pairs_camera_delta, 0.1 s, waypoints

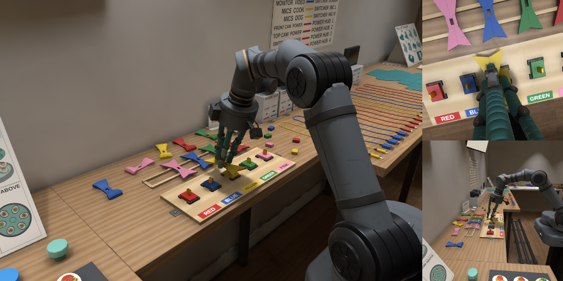R 34 54 949, -20 78 59, 28 -54 80, 26. Base. Camera 1383, 0 -91 -43

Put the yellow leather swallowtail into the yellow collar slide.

position x=+18 y=+3 z=+12 rotation rx=-0.1 ry=+0.0 rz=+0.6 grip=-4 | base forward=+0 left=-1 turn_left=+0.0
